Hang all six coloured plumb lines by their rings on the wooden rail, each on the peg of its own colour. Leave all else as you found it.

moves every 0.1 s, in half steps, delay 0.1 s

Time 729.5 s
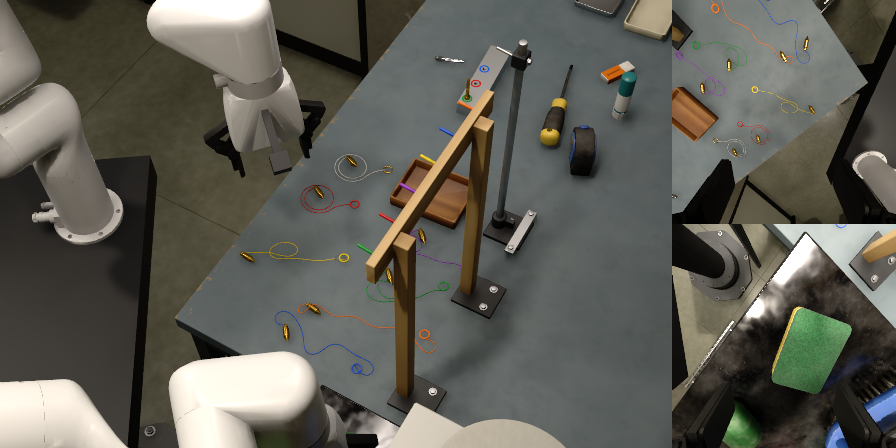C554 R478782356504600505599495514089e375696327 L464760465503600496404502471089e365696512

hold
L502500498
L508502488498498498500
L517508471494498496500
L528514453490496492500
L539518434484492489500
L549522420479488485500
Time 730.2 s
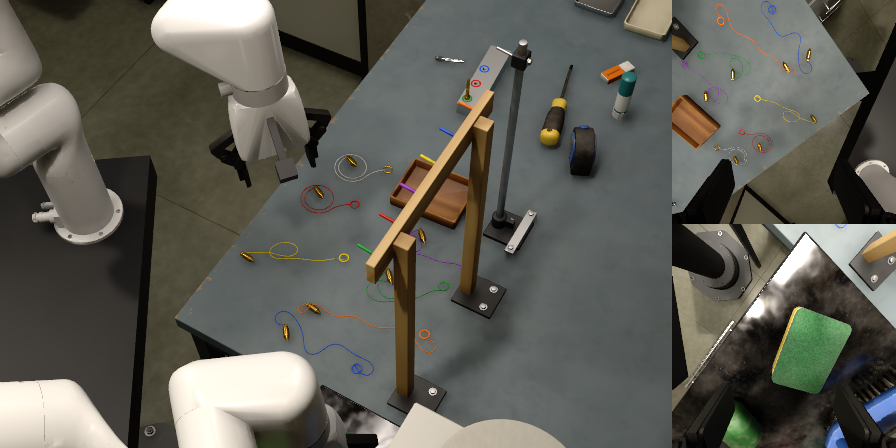C554 R478782356504600505599495514089e375696327 L467761460506600492405503469089e367696510

L556528408475486485500
L566532401473482483500
L574536397469476479500
L578538401467470477500
L579542413465466477500
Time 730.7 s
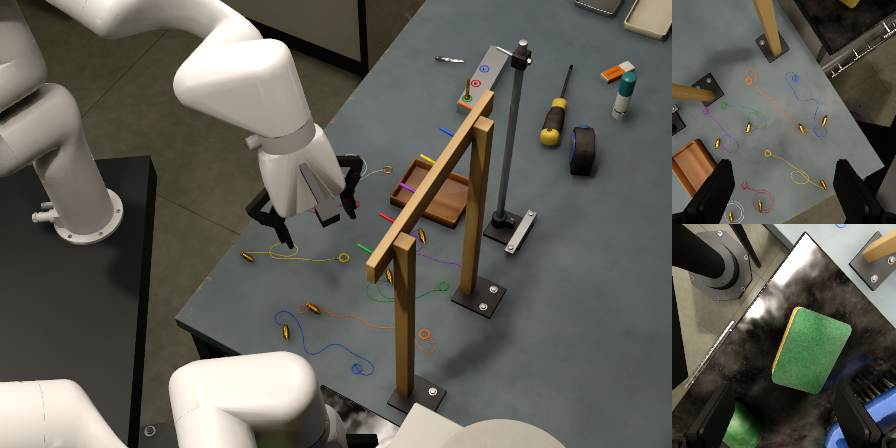C554 R478782356504600505599495514089e375696327 L482768437521594474411508455089e376695500

L581546425463462477500
L580550445465456477500
L577554469469452477500e554520448
L570556491471450475500
L563558516473448475500
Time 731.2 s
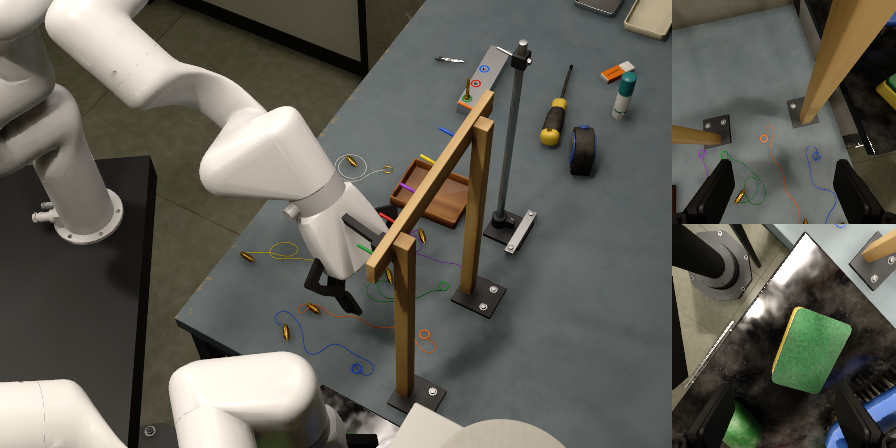C554 R478782356504600505599495514089e375696327 L502780420548579462433505426089e388699486

L549558532479448477500
L538556547483448477500
L524552557489450476500e544536456
L513548566493454478500
L503540564497460480500
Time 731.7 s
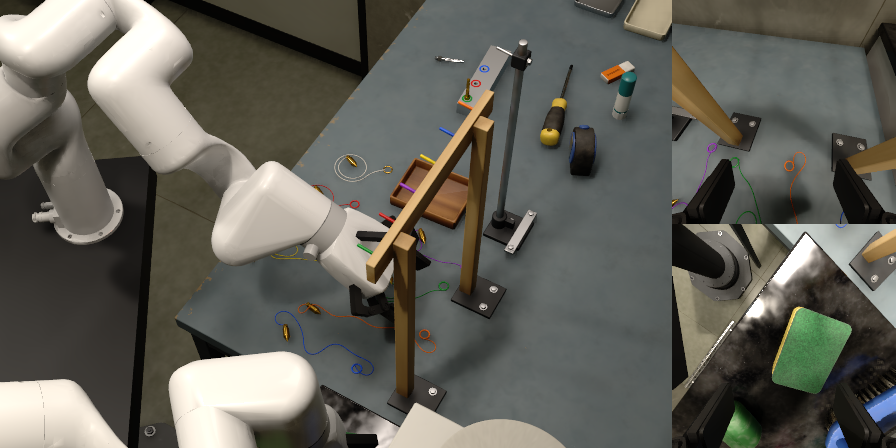C554 R478782356504600505599495514089e375696327 L514793428575562477471499404089e400706475

L496534562499464482500e531532471
L492528552501470484500e527528477
L492518540502478488500e521522483
L493512530502484492500
L497506514
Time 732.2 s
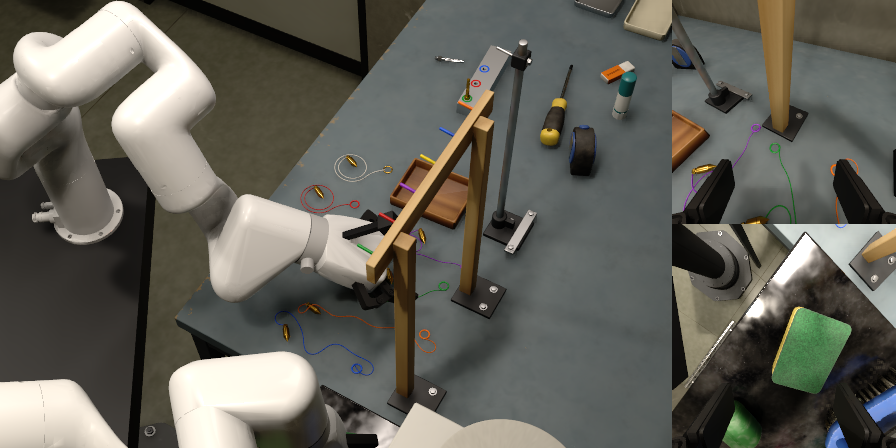C554 R478782356504600505599495514089e375696327 L513801442586550499499500400089e407713469

L498502504500496498500
L500500502
hold
hold
L510502502500500500460
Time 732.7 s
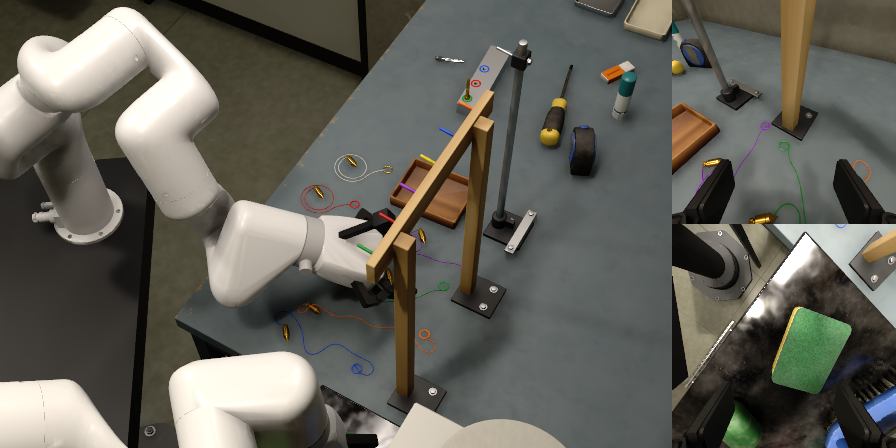C554 R478782356504600505599495514089e375696327 L512802444587549502503500400089e408714468

L524504501500500500460
L546510502500500500460
L556514502500500500460
L550514502500500500468
L536508503
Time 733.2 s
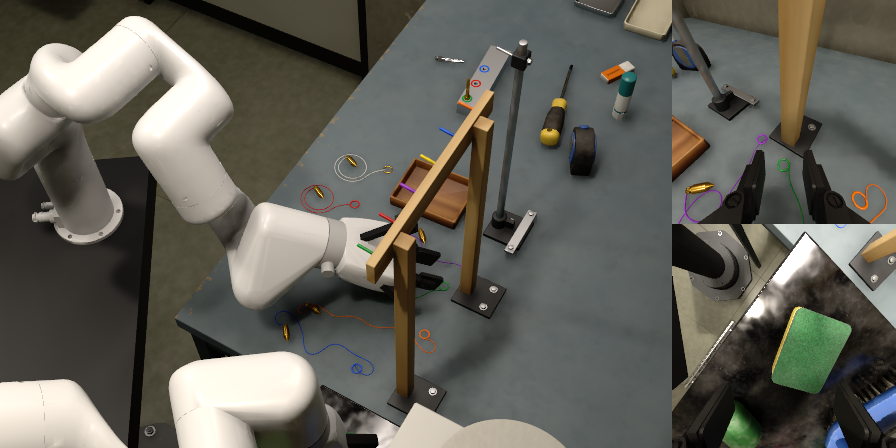C554 R478782356504600505599495514089e375696327 L522804444587549502503500400031e412718467

L518502499
hold
hold
hold
L498516498
L498530496
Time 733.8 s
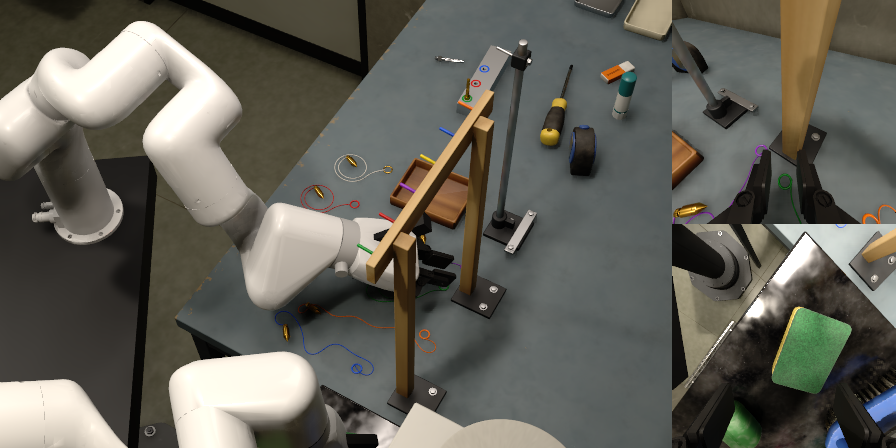C554 R478782356504600505599495514089e375696327 L525805445587549502503500400025e414720466

L498536498
L500522500
L500514500
L498512500500500500493
L500508500
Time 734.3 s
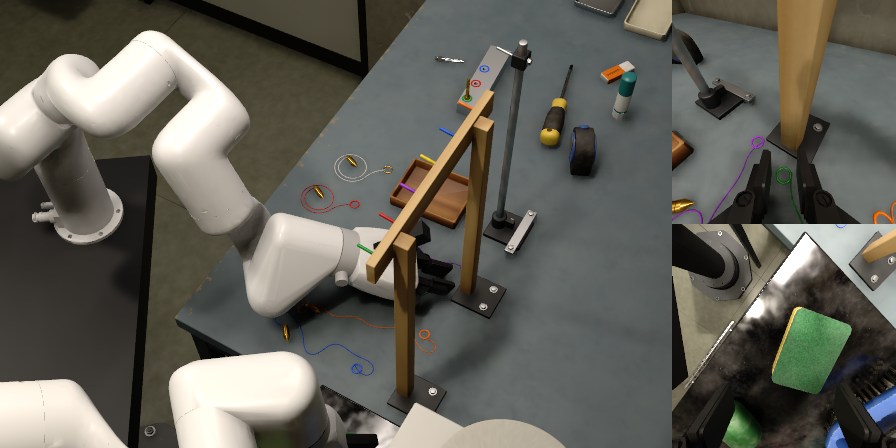C554 R478782356504600505599495514089e375696327 L525811444587549502503500400025e417724465

L502506502
hold
hold
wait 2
L500506500500500500495
hold
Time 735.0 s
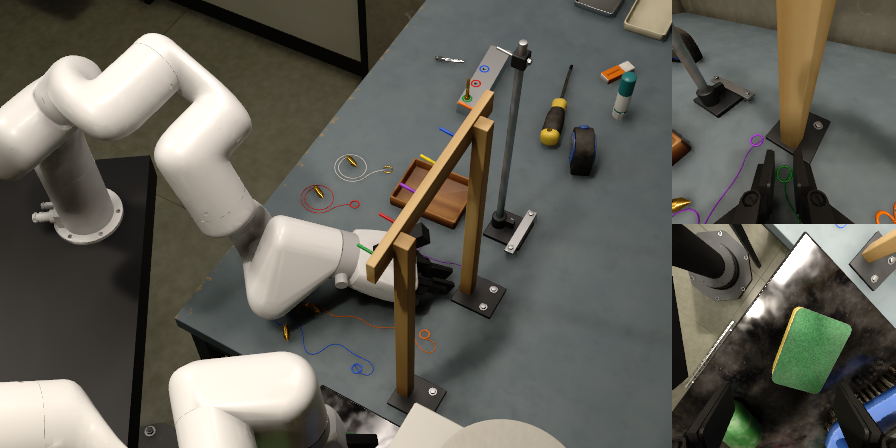C554 R478782356504600505599495514089e375696327 L525811444588548502503500400018e417724465

hold
hold
L500500500502500502495
L500492500
L498480500
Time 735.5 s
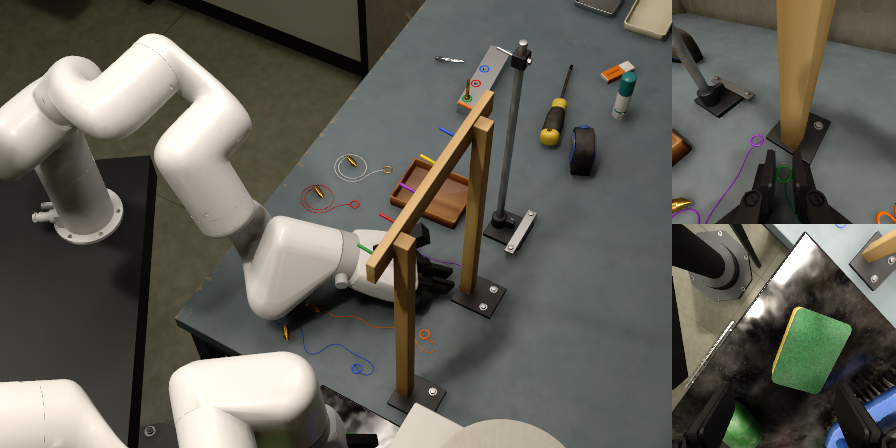C554 R478782356504600505599495514089e375696327 L525811444587549503503500400016e417724464

L498470500
L496474498
L498488500
hold
hold
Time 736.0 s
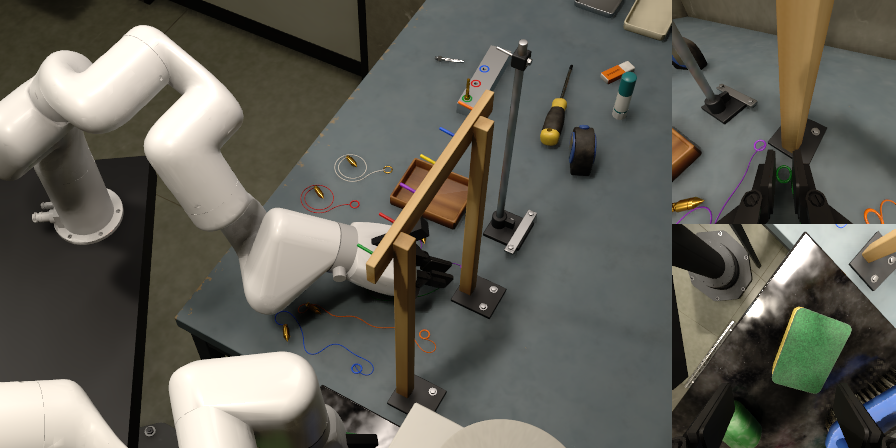C554 R478782356504600505599495514089e375696327 L524807444587549503503500400016e414721465

hold
L492464502498504494500
L484428507496506488500
L474396511493508482500
L462398512495512482500
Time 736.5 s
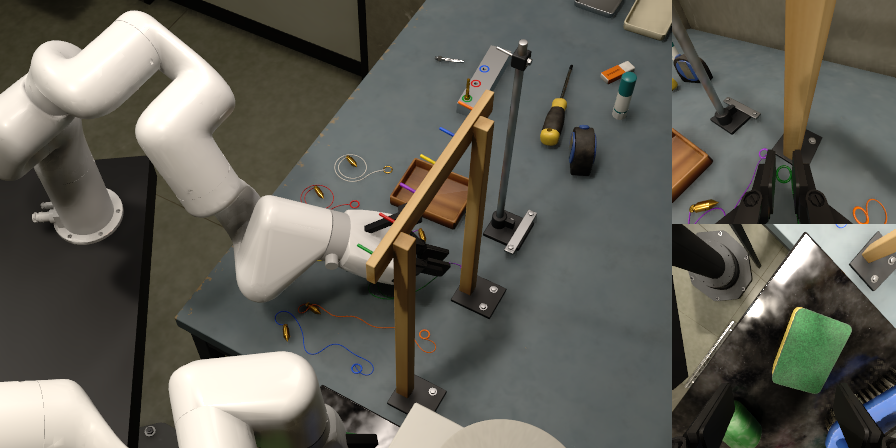C554 R478782356504600505599495514089e375696327 L522797445590544500500498400016e412717468

L461392514495512478500
L464392511493512478500
L466392505493512478500
L468390507493512478500
L468390505495512478500
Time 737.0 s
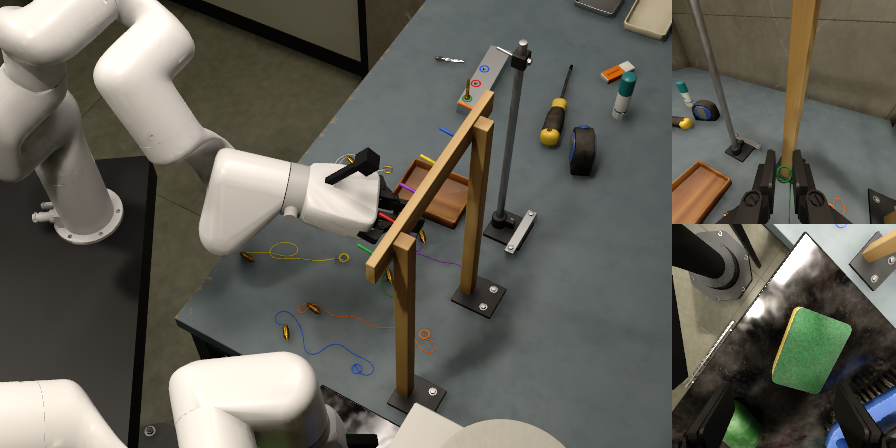C554 R478782356504600505599495514089e375696327 L513770447596527489490495401016e399704480

L468392507495512478500
L468398505493512478500
L470408507493510478500
L470430507493510478500
L472446505495512476500
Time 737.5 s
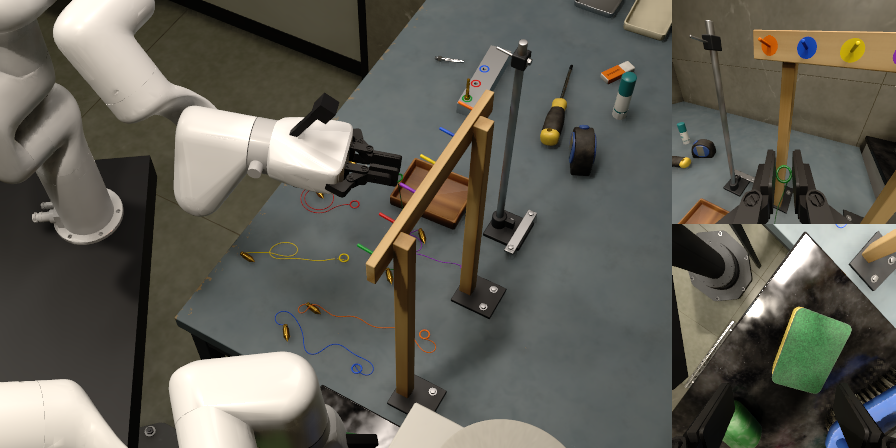C554 R478782356504600505599495514089e375696327 L505745449597508479479493402016e386698490

L480458507495512476500
L490464504493512478500
L496478500495508486500
hold
hold
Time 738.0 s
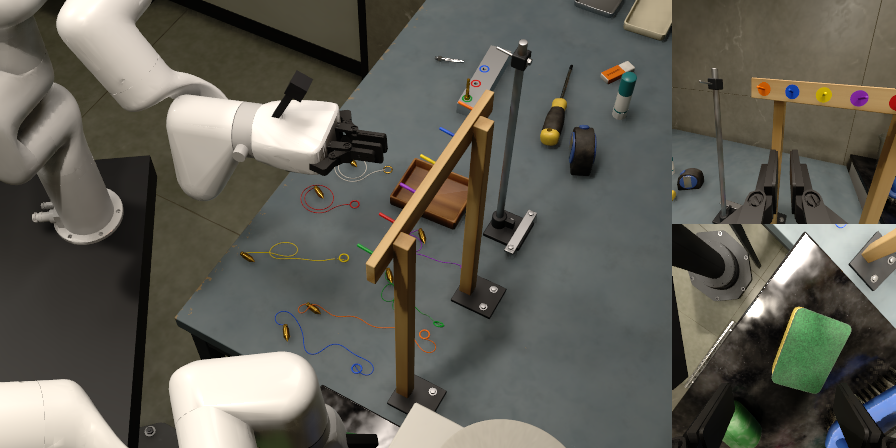C554 R478782356504600505599495514089e375696327 L501737450595492471470493405011e385697493

hold
L500500500
hold
hold
hold
hold
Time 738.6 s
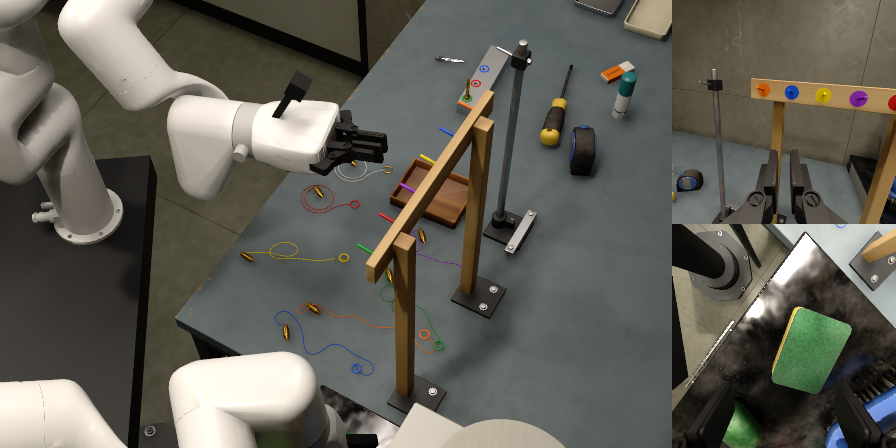C554 R478782356504600505599495514089e375696327 L501737450595491471470493405011e385697492

L500500500500500500520
hold
hold
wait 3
L502502498
L515524485502500506500
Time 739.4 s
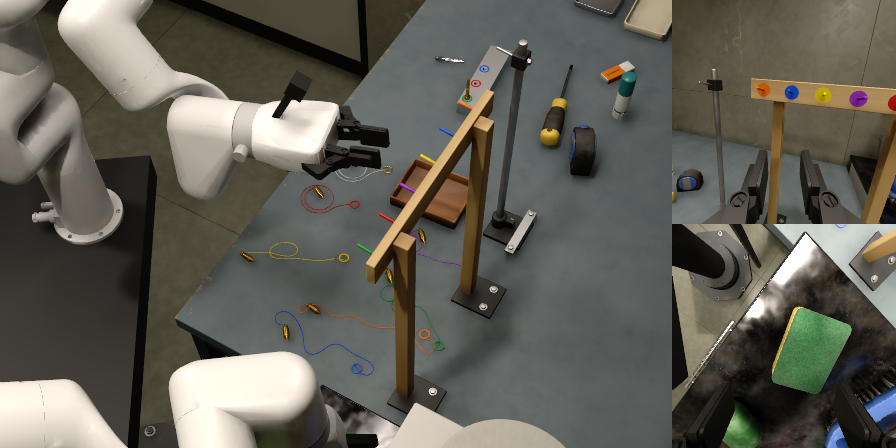C554 R478782356504600505599495514089e375696327 L501737450595491471470493405031e385697492

L544568460509502520500
L573630425517506533500
L586688402522508545500
L578732389526510551500
L554738396526510551500e593582416
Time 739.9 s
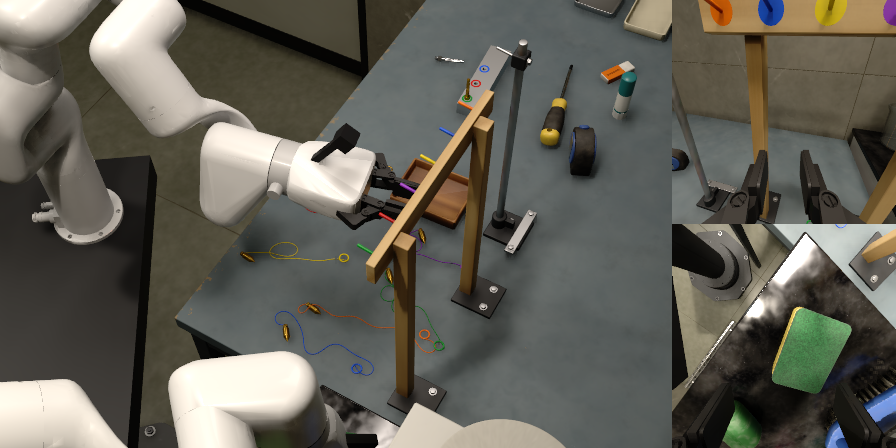C554 R478782356504600505599495514089e375696327 L514760437594514468468496405031e399703484

L528720411524510545500
L510660442517506531500
L501586472509504518500
L500532490
L500502500
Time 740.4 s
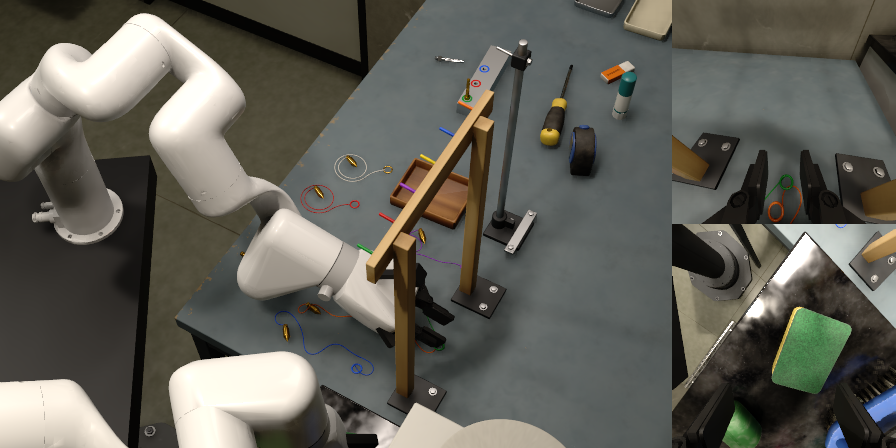C554 R478782356504600505599495514089e375696327 L521805418581548467462500407031e416720469

hold
hold
hold
hold
L500512500500500500496
L500524500
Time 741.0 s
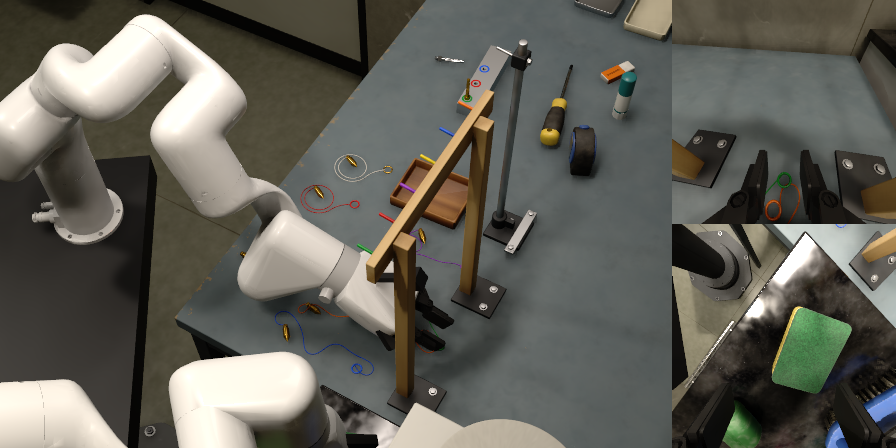C554 R478782356504600505599495514089e375696327 L521806418581548467462500407031e416720469

L500530500
L500520500
L500512500
L498512500
L500506500
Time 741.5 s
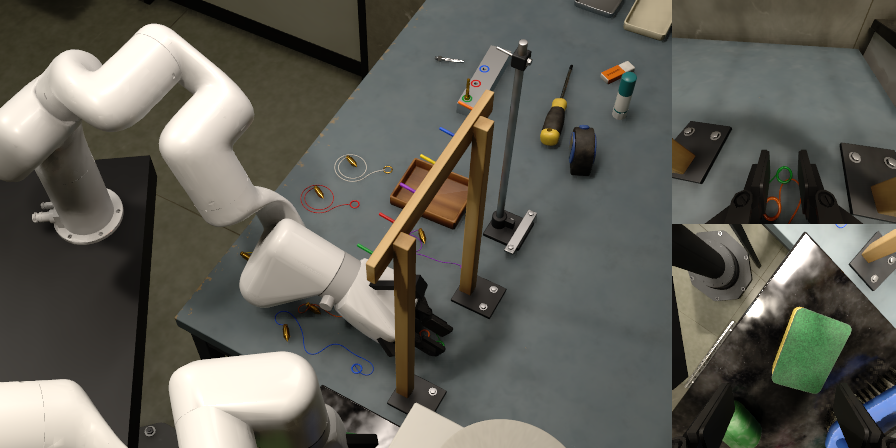C554 R478782356504600505599495514089e375696327 L521811418581548467462500407027e418723468

L500504498
L500504500
hold
L500502500500500500490
hold
hold
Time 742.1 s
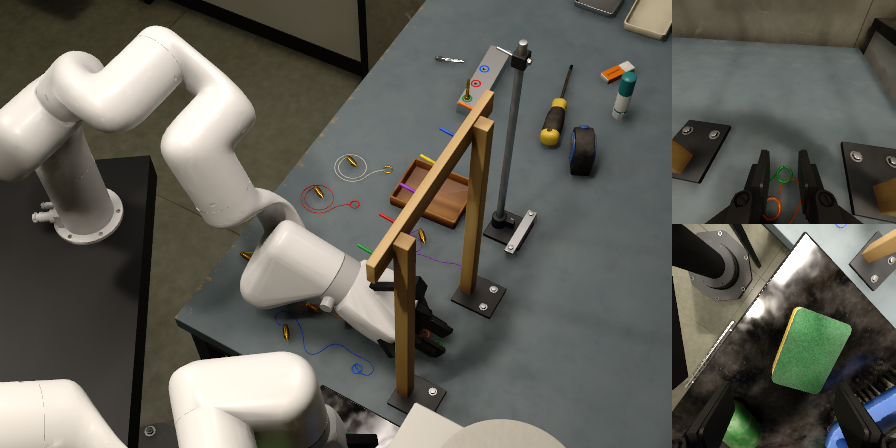C554 R478782356504600505599495514089e375696327 L521811418581548467462500407027e419724467

hold
hold
hold
hold
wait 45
L500504500500500502494
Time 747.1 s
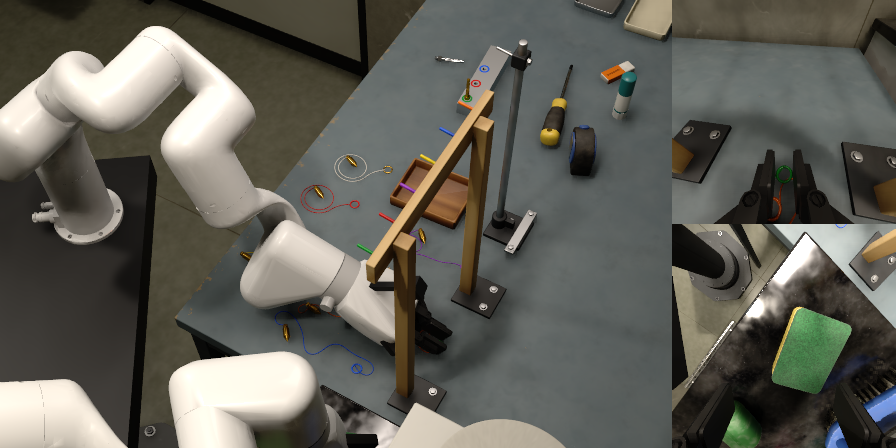C554 R478782356504600505599495514089e375696327 L521811418581548467462500407018e419724467

hold
L500504500500500500496
L500504500500500500505
L500498500
L500492500
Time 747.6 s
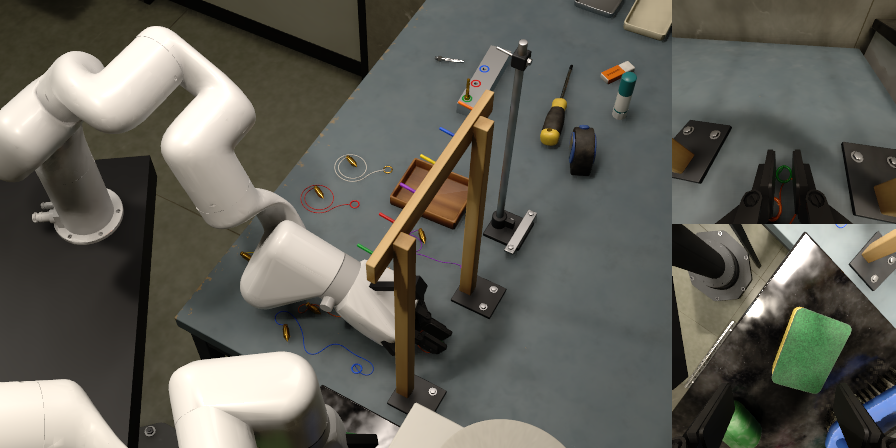C554 R478782356504600505599495514089e375696327 L521811418581548467462500407016e419724467

L498480500
L498470502
L498472504
hold
hold
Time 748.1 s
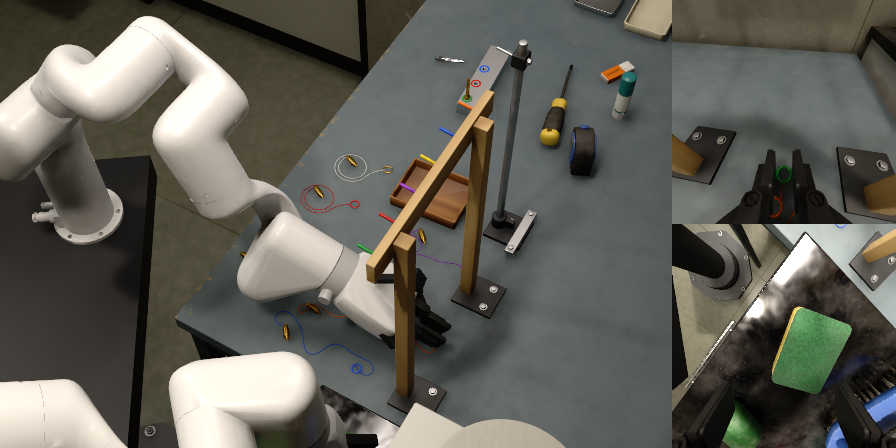C554 R478782356504600505599495514089e375696327 L521807419581548467462500407016e416721469

hold
hold
L486472509504504494500
L469446517506510488500
L449424532507514482500
L438430543509518480500
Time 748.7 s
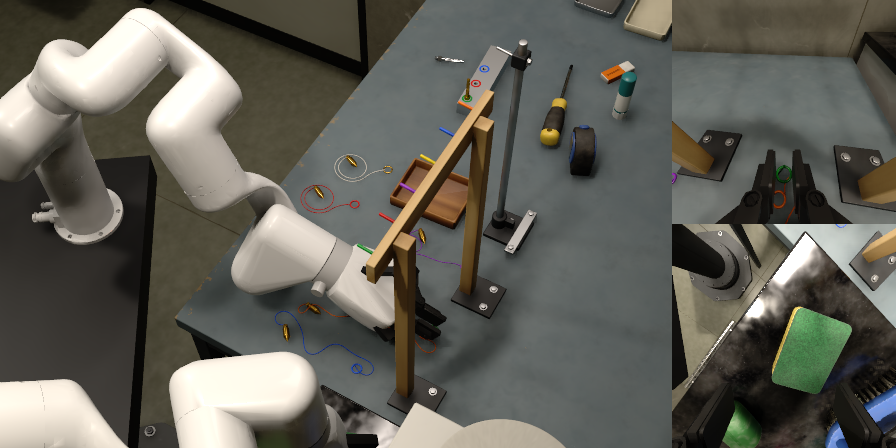C554 R478782356504600505599495514089e375696327 L518801420582546465460503409016e413717471

L446428544509520476500
L466428539509520476500
L481428533511520476500
L489426530511520476500
L491428530511522476500
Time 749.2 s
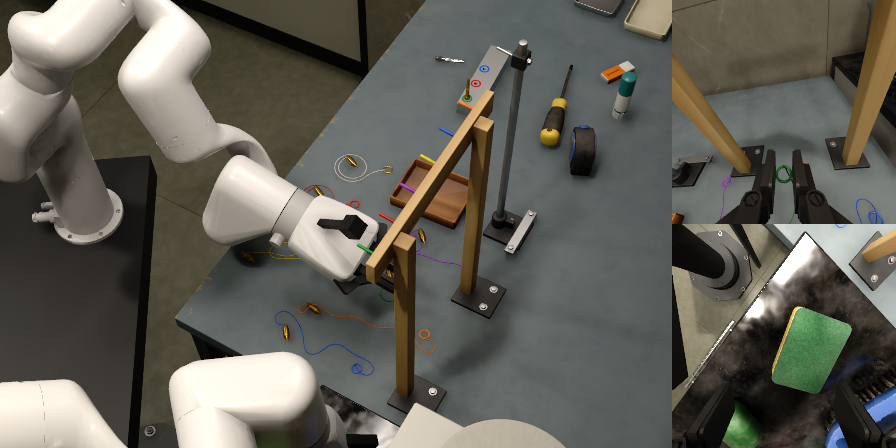C554 R478782356504600505599495514089e375696327 L507783430584533456448520417016e404706482

L491428530509522476500
L491428532509520476500
L491428530511520476500
L491428532511520476500
L493428532511522476500
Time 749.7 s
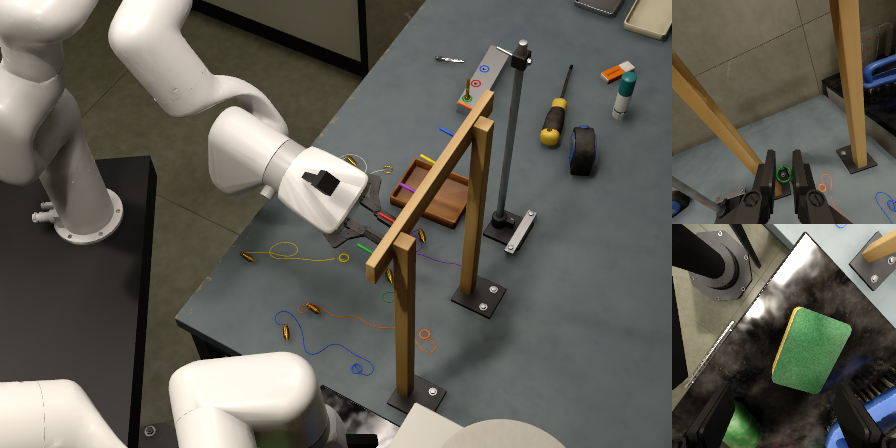C554 R478782356504600505599495514089e375696327 L504765437581520445442539429016e398702490

L491428530511522476500
L493428532511522476500
L493436532511520476500
L495444532511520476500
L493454528509522476500
